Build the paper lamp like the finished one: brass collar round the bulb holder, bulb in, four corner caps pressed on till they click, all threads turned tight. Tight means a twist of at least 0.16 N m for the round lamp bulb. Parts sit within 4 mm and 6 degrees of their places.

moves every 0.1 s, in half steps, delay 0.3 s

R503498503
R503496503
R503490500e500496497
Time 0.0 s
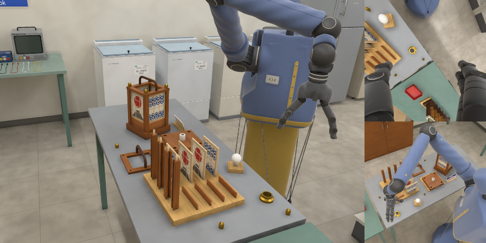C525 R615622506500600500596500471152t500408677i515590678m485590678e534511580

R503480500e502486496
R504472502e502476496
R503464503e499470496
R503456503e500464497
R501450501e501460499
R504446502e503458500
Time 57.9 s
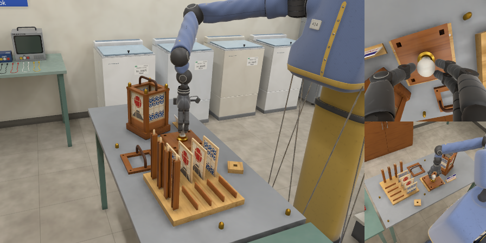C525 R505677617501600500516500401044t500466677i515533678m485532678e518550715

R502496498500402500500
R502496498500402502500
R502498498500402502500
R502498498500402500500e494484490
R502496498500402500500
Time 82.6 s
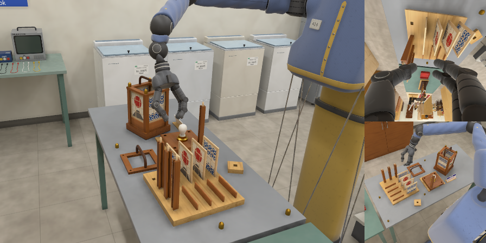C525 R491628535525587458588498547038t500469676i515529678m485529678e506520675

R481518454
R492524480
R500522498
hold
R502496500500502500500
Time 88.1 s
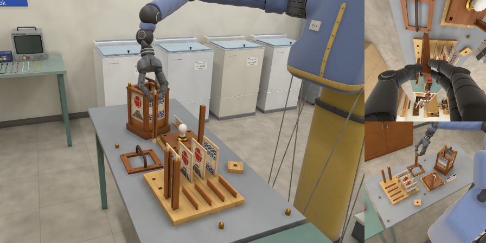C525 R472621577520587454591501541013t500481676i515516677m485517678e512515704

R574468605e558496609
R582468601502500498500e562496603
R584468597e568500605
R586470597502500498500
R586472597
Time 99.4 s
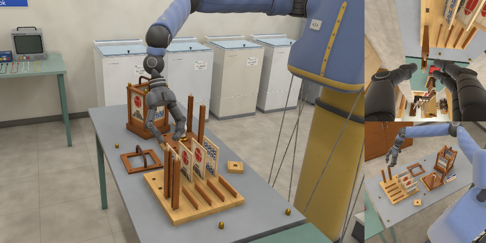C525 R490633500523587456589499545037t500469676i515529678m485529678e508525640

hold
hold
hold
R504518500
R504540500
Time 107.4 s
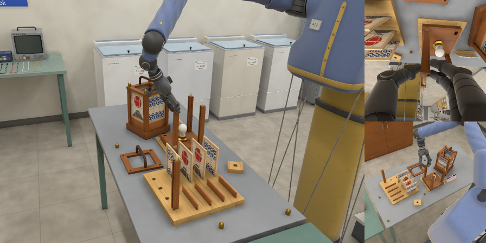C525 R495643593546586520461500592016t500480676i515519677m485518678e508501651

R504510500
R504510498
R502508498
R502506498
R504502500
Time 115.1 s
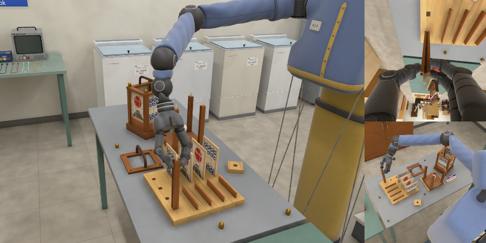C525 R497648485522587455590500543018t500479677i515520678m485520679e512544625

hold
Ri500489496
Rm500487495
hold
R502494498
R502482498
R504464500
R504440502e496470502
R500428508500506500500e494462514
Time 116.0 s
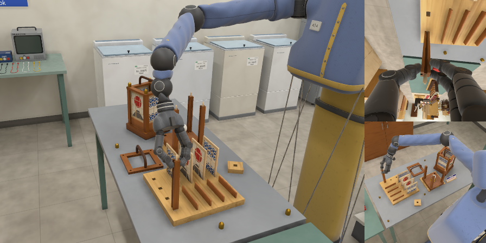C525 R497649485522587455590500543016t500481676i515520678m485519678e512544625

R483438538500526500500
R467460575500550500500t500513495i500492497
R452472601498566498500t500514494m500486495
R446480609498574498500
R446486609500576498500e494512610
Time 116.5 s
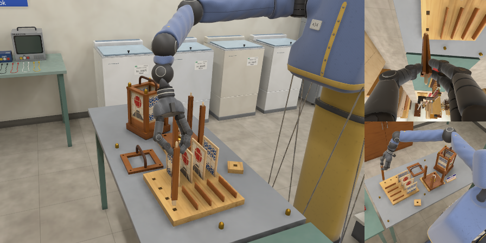C525 R496636488518587454593500536013t500483676i515517677m485519678e510537632

R448484605500576500500e498504594
R448482603500576500500e501500578
R448484605502576500500
R450484607502576500500
R454486611502578500500
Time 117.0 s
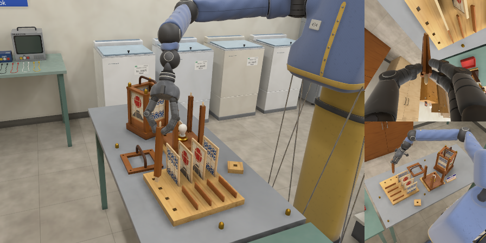C525 R480630516486586452596500471013t500483676i515517677m485519678e507541664

R466486611502578500500e500488524
R478484610502578500500e498482510
R494484602502574500500e498482494
R506486590502566498500e498486486
R513486582504558498500e494456484
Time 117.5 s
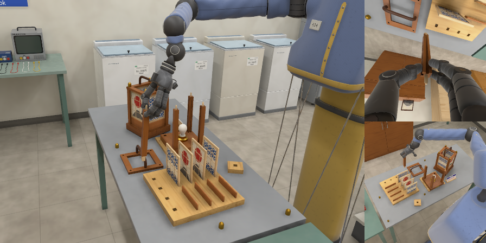C525 R467627546458586472555499416013t500483676i515517677m485519678e507539678

R519490576504552498500
R523488568504548500500
R525492564504544498500e499378462
R525486568504548498500e505368460
R529486585504556498500e511378460
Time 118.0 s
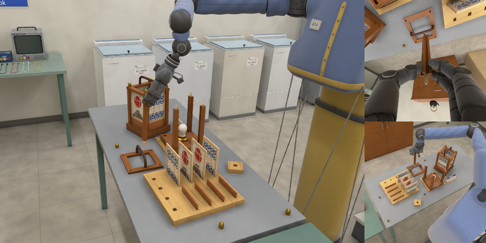C525 R467624571450586498501498400013t500483676i515517677m485519678e507530678

R532484599504564496500e515390464
R534482609502570496500e516402472
R536482615502576496500e518416482
R538484619502578496500e518432494
R536492613504574496500e514450504
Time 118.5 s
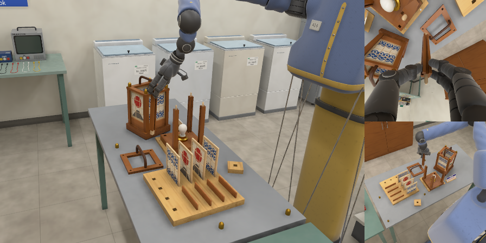C525 R473621592454586521455499411013t500483676i515517677m485519678e508499670

R527520586504556498500e508470490
R517552552502536498500e498504478
R510566522502518498500e488536476
R506566506502508498500e484550480
R504550500t500513495m500485494e488540484
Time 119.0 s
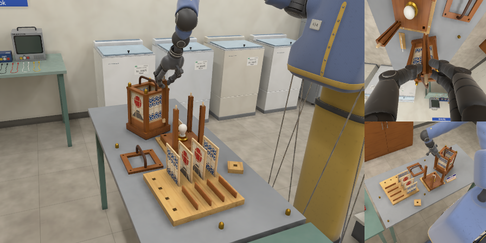C525 R482621621476587544412499453013t500483676i515517677m485519678e512482670

R504534500e492530490
R504514500
Rt500508497i500496499m500489496
hold
hold
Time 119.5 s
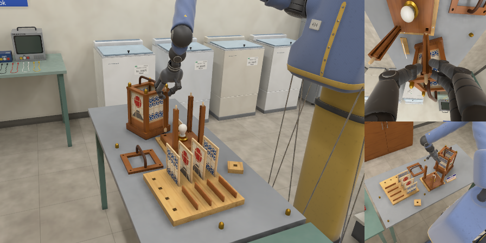C525 R483637624481586547408501461013t500483676i515517677m485519678e510490665

Rt500509497
hold
hold
hold
hold
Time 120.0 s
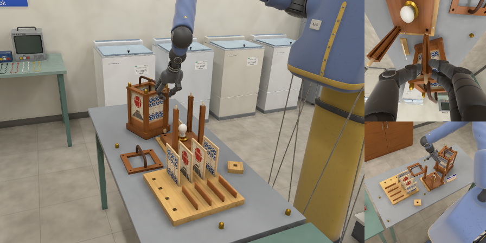C525 R483637624481587546408500461013t500482676i515517677m485519678e510491665

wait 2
R504494498498494500500
R506490498498490500500
R508490500498488500500
R506494500496488500500
R506498500496486500500
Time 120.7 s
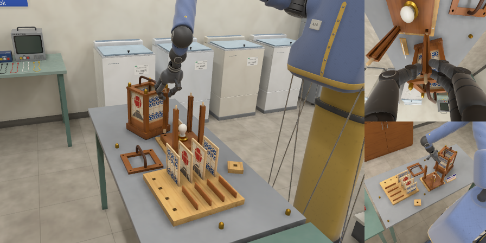C525 R483637624480587545409500459014t500482676i515517677m485519678e510490666

R506498500496486500500
R506498498498486500500
R506496498498486498500
R506496498496486498500
R506496500496488500500
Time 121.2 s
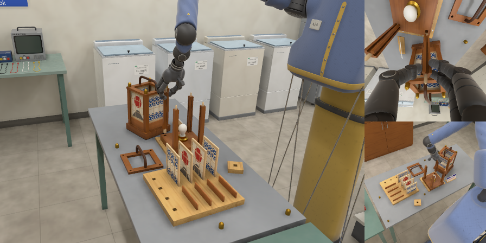C525 R484636624475588540414499448014t500482676i515517677m485519678e511489670

Re502498508
hold
hold
hold
hold
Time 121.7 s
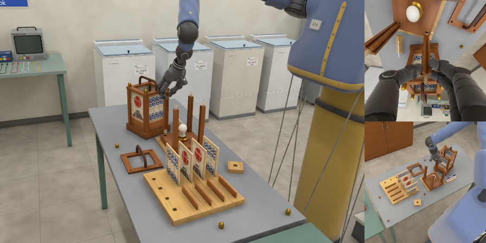C525 R484637624472589535420498440014t500482676i515517677m485519678e511488674

hold
hold
hold
hold
R502498498
R502502498
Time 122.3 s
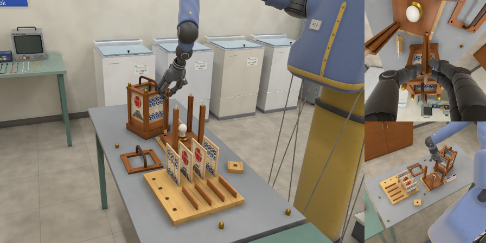C525 R484637624472589536420499441014t500482676i515517677m485519678e511487674

R502506500
R502506500
R504506500
R504506498
R504508498
R504508498
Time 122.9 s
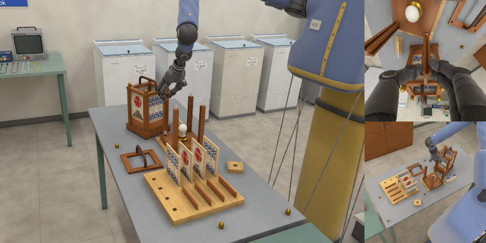C525 R484638624472589536420499441014t500482676i515517677m485519678e511488674

R504508500
R502508500
R502508500
R504508498
R504508498
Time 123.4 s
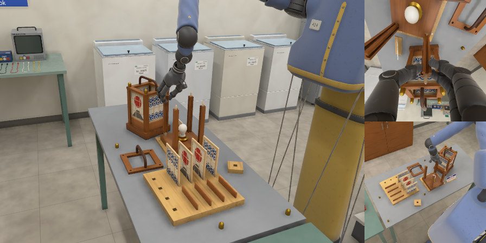C525 R484641624472589536420499441014t500482676i515517677m485519678e510491673

R502508498e496520506
R502508498e494530514
R502508498e494534516
R504506498e496526512
R504504498e496522506
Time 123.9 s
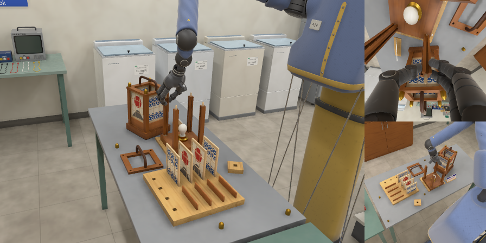C525 R484645624472589536420498440014t500482676i515517677m485519678e510493673

R504502498e498510502
Rm500488495e498508500
hold
R502496500t500511496i500494498m500486495
R502496500
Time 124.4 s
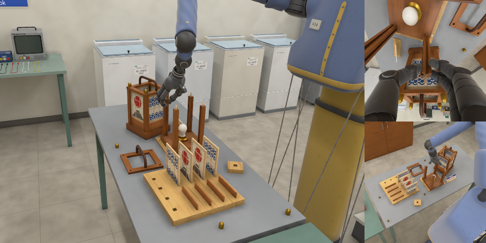C525 R484646624472589536420498441013t500482676i515517677m485519678e509498675

hold
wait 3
Rt500506498i500497499m500493498
Rt500500499i500499500m500499500
Rt500498500i500502500m500501500
Rt500497500i500503500m500503500
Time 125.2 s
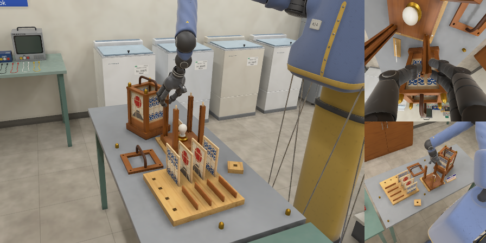C525 R484646624472589536420499441013t500482676i515517677m485519678e509498675

Rt500497500i500505500m500504499
Rt500492500i500509500m500508499
Ri500507501m500506500
Rt500495500
hold
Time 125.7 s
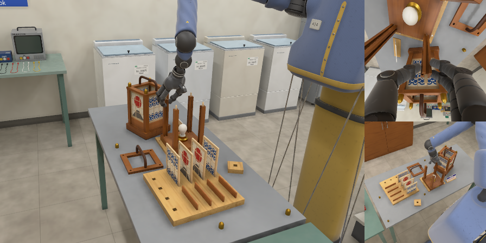C525 R484646624472589536420499441021t500478676i515521677m485523678e509498675

Rt500499500i500501500
R504484500
R504462500i500501500
R504440500t500505500i500496500m500495500
R504424500e512458518
R504406498t500502500i500498500m500498500e516446520
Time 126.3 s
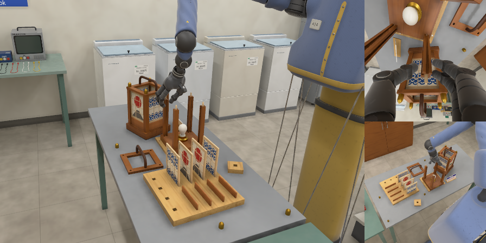C525 R484645624472589536420499440033t500471676i515527678m485528678e509498675

R504386496500498500500t500507498i500494499m500495499e522436526
R516394478498484498500t500503499i500497499m500498499e522442526
R537424449496458494500t500508498i500494498m500494498e518456522
R555470423494436492500t500497502i500502501m500501501e508484512
R564510409492426490500t500496501e500506508
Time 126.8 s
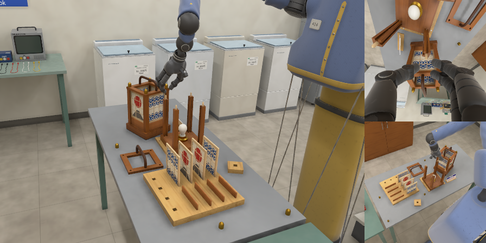C525 R484624624472589535420498440024t500477676i515523678m485523678e513484682

R566536403492422488500t500495501i500503501e492526504
R564544401494420486500e488534502
R566544399494418484500e486540500
R566542401496418484500e486540492
R566542399498418484500e484542480
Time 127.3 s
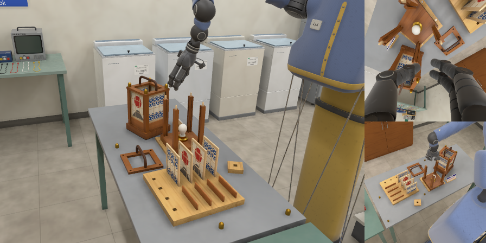C525 R497619604466593512463499407023t500477676i515522678m485522678e515479683

R564542399500418484500e485540464
R564542397502418484500e487532442
R564544397504418484500e489528422
R564544395506418486500
R564544395508418488500e492546396
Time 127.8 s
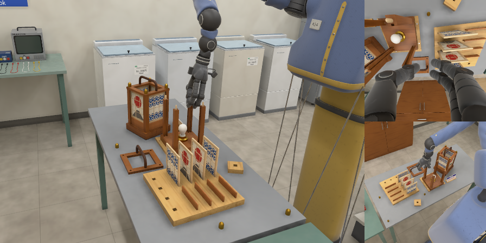C525 R513630578479597491535498406024t500476676i515522678m485522678e511487674

R564544397510418490500e496560386
R564542397512420492500e502566378
R564542397514420496500e506590378
R564542397514420498500e512616380
R564548401514424498500e524608374
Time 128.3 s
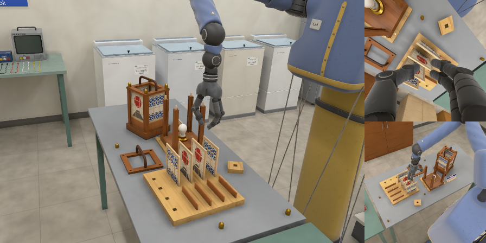C525 R530642550499600491589496455024t500476676i515522678m485522678e510496647

R560552407512430502500e542568361
R551564421510440504500e546556373
R537586445506456504500
R522602470504474502500
R508594488
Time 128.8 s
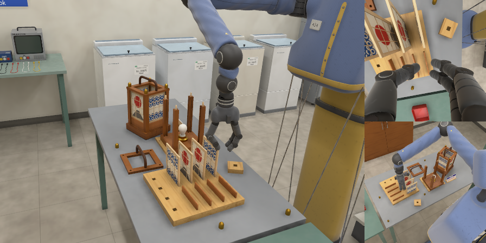C525 R546655525505600506597494523024t500476676i515522678m485522678e515519612

R500578498
R498554502
R502534502
R502514500
R504502498
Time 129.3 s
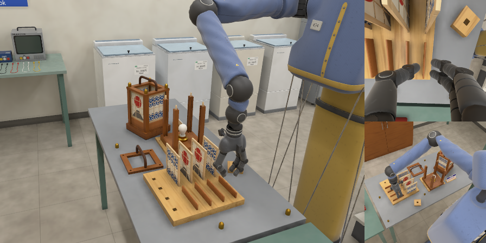C525 R551678516502599511590494544024t500476676i515522678m485522678e523535596

hold
hold
hold
R502498500
hold
